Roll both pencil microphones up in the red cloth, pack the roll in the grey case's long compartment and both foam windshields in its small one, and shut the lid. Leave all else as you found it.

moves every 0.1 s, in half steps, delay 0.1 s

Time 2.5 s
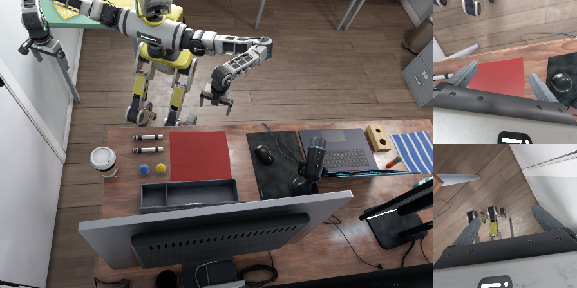C560 R362756479500600500404500527110e340714546 L535770448500600500596500473110e582725502

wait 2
L502500499500502500500
L505500496500504503500
L506502495499506506500
L508504494497510507500e507524503
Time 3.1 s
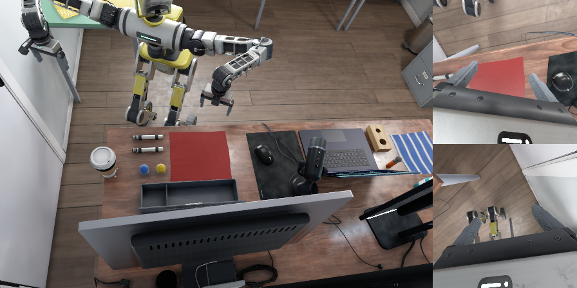C560 R362756479500600500404500527110e340714546 L536770447499600500596501471110e582726502

L510504490499512508500e508524504
L510504490498516511500e507530503
L509508489498520511500e507538500
L507510485497524512500e505544494
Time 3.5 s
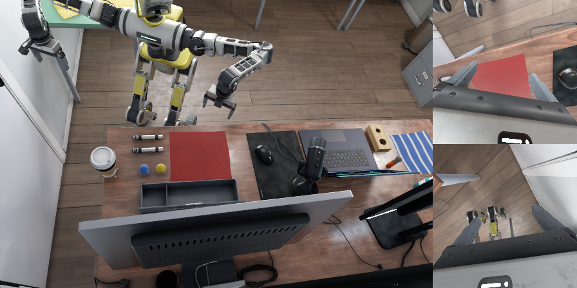C560 R362756479500600500404500527110e340714546 L538771446491600499592508461110e584732503

L502510482495528513500e502548486
L495512479494532512500e499550481
L488514477494538512500e495552476
Re500500500 L483512473492542513500e489548468
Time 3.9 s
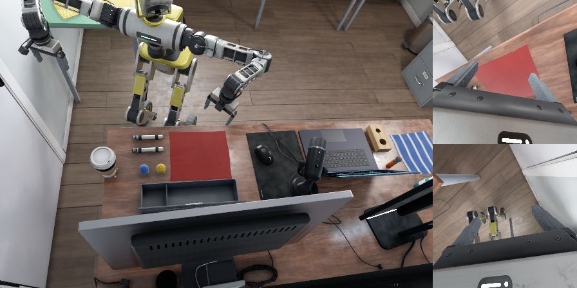C560 R362756479500600500404500527110e340714546 L537773441481598499580514441110e584742500

L475510471492546513500e485546462
L465504468490550510500e479542454
L457502467489552508500e473534448
L450496465487554507500e466526443
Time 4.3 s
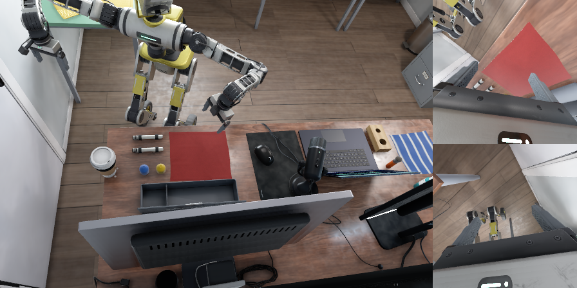C560 R362756479500600500404500527110e340714546 L531775435473596501552516416110e581752492

L442492463486556505500e460516438
L434488463487556502500e452508433
L427482466488554501500e445500431
L418478468490550500500e441486432
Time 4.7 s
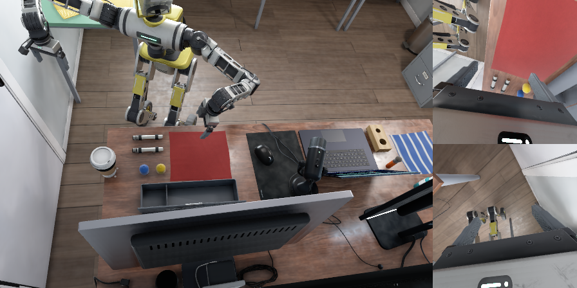C560 R362755479500600500404500527110e340714546 L518773427471595504513508401110e572756478

L413476471492544496500e439472436
L409472477494538495500e430466437
L410470481494532492500e428460444
Re500498503 L413468486493528487500e429452453
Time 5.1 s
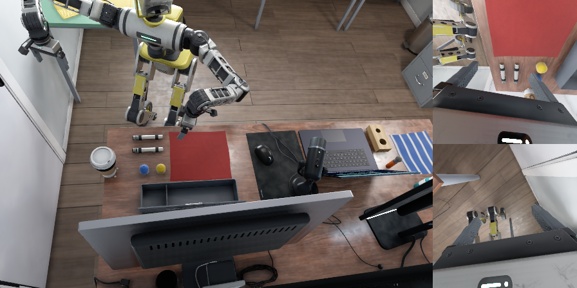C560 R362755479500600500404500527110e340714546 L499767422475597508481504402110e558751464

L421468490492524486500e430446461
L429466494492520486500e435446471
L440468496492516486500e442448480
L449470497492514486500e446454487
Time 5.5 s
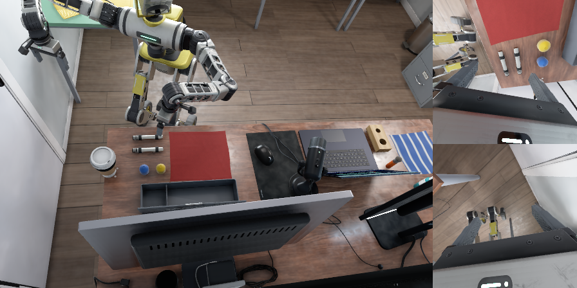C560 R362756479500600500404500527110e340713546 L483760420488599507464502407110e542740455

L459474498492510486500e451460491
L467478499492506489500e462464495
L477482499494506492500e476470500
L486486501495504494500
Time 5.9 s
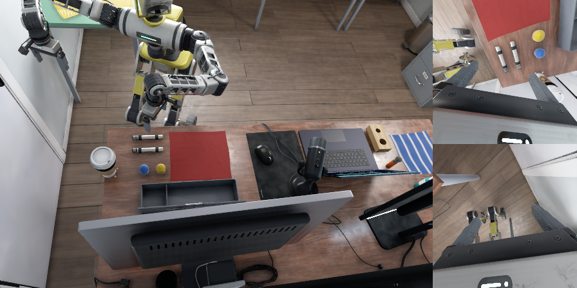C560 R362756479500600500404500527110e340714546 L474755420498600502458501409110e532731453

L491492501
hold
hold
hold
B500500502
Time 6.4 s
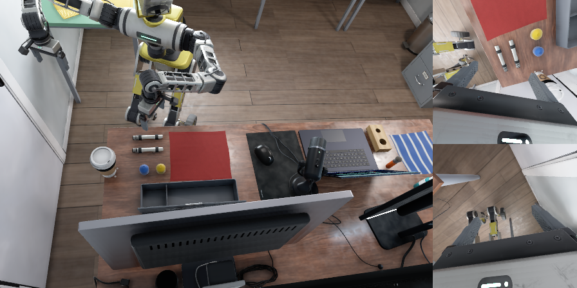C560 R362756479500600500404500527110e340714546 L473753420500600500457500410110e529728453

B500500508
B500500517
B500500526
R502500499 L502500499 B500500534
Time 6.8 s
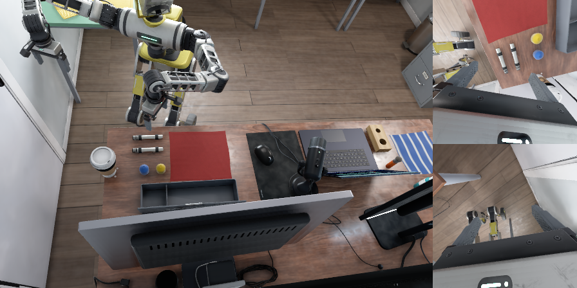C560 R365756475500600500403500524110e340714543 L477753420500600500460500408110e532728455

B500500541
B500500548
L503500500 B500500555
R502500499 B500500562
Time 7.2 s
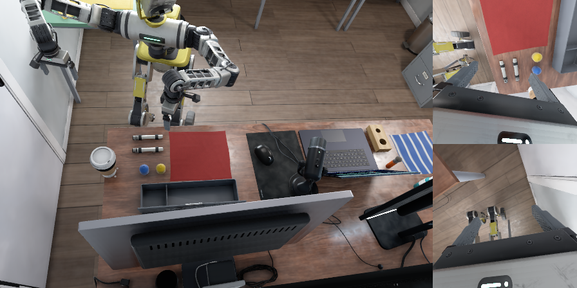C560 R375756463500600500401500511110e342714529 L494753423500600500472500404110e543728463

B500500567
B500500572
B500500576
B500500579
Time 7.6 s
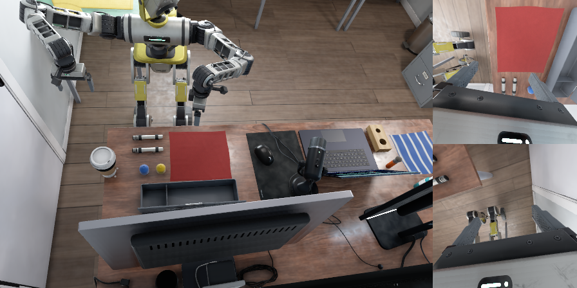C560 R396756447500600500400500490110e349713505 L520753432500600500493500400110e559729481

B500500581
B500500582
B500500583
B500500583
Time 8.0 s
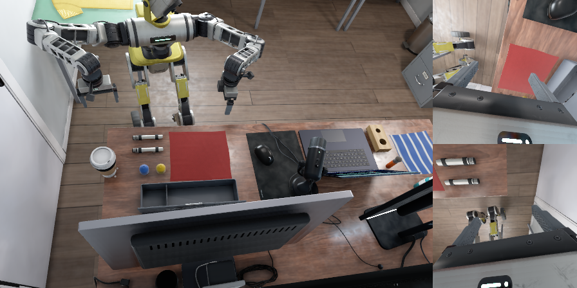C560 R423756433500600500406500466110e364713479 L547753449500600500517500402110e573729506

L501500502 B500500582
B500500579
L500500500 B500500576
B500500573
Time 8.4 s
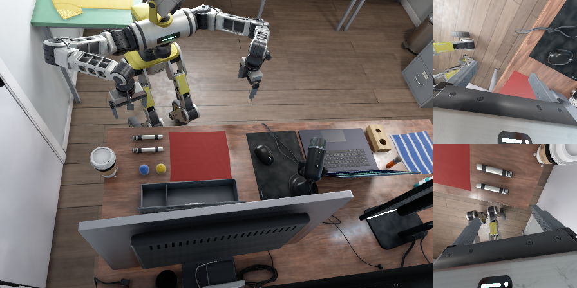C560 R453756427500600500417500445110e384713456 L570753473500600500541500409110e581729534

B500500568
B500500563
B500500557
L499500498 B500500550
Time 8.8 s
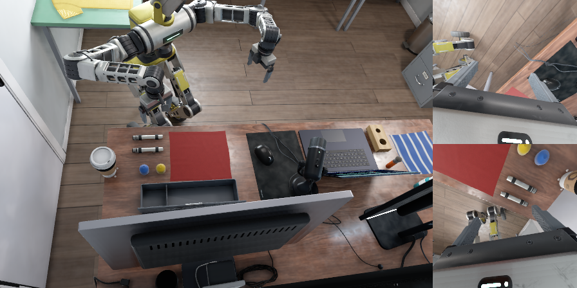C560 R478756427500600500430500429110e406713442 L583753496500600500558500419110e581729559

B500500543
B500500535
R499500498 B500500527
L499500498 B500500519
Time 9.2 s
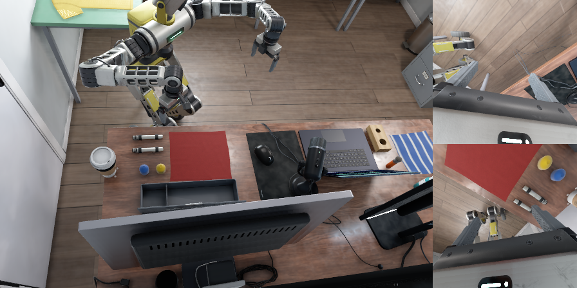C560 R493756430500600500439500421110e421713435 L589753510500600500568500426110e579729574

R497500500 B500500511
L499500498 B503500503
B511500499
B524500499
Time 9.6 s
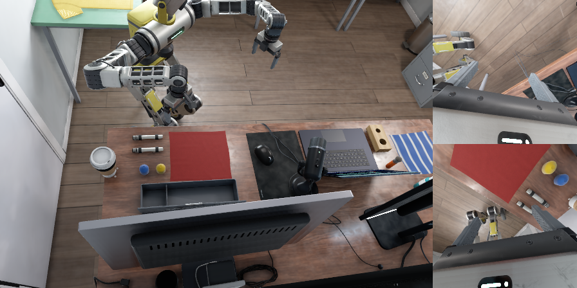C560 R496755430500600500441500419110e425714433 L590753513500600500569500428110e579729578

B538500500
B549500500
B556500500
B561500499
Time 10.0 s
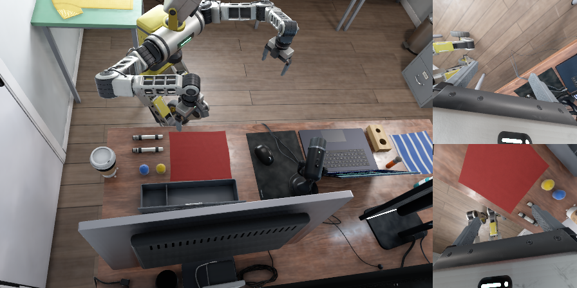C560 R510756420500600500441500419110e436714425 L604753503500600500569500428110e590729569

B563500499
B561500499
B555500500
B547500500
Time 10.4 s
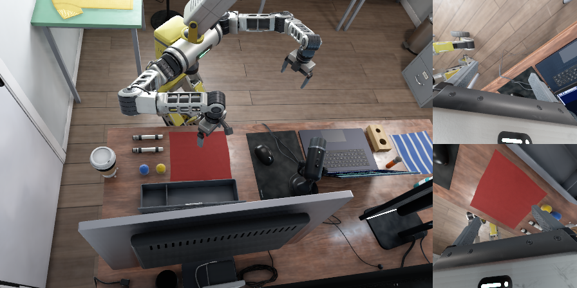C560 R531756404500600500441500420110e458714409 L626754486500600500569500428110e612729553

B537500500
B525500499
B511500499
B502500495
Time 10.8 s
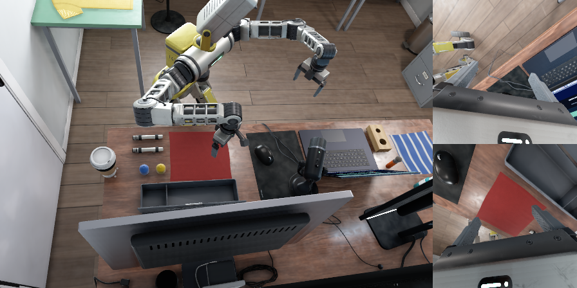C560 R543756395500600500440500420110e471714399 L637754477500600500569500428110e626729543

B499500485
B499500472
R499500498 L500502497 B500500459
R497500500 L498500497 B500500448
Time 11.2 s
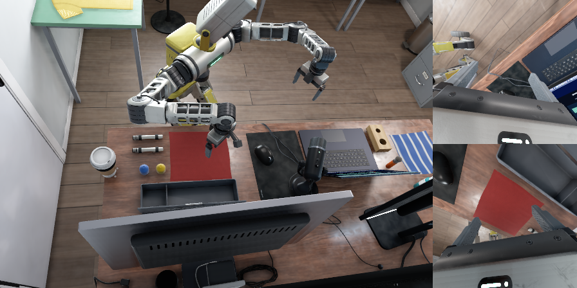C560 R535756394500600500436500423110e466714401 L634753471500600500565500424110e627729538

R497500500 B501500439
B501500432
R499500498 L500500500500502500500 B501500427
B500500424
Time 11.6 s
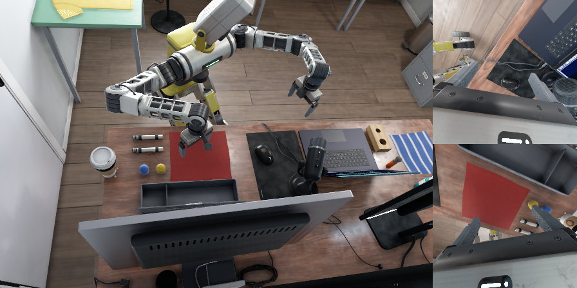C560 R511756391500600500423500437110e446714410 L624754448500600500549500413110e629728516

B500500423
B500500425
B500500430
B500500436
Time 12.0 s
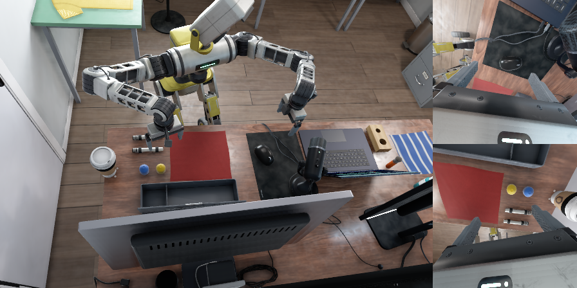C560 R483756394500600500410500456110e424714428 L605754424500600500527500404110e626729490

B500500445
B500500455
B500500466
R503500500 B500500478
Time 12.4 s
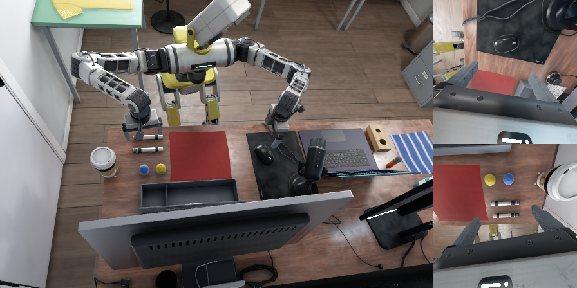C560 R464756400500600500404500470110e410714444 L590753410500600500512500401110e620729470

L503500500
L503500500500498500500
R502500499
hold
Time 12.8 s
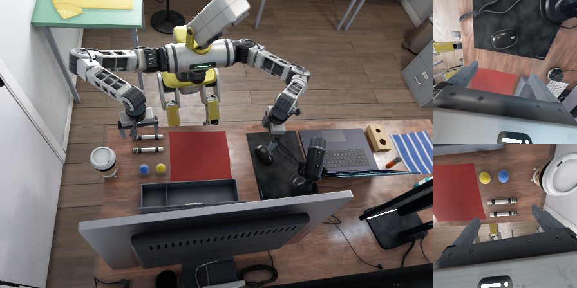C560 R462756401500600500404500473110e408714448 L587753409500600500510500401110e618729466

hold
hold
R500504503500508500500
R501510504500516500500
R501518509500524500500
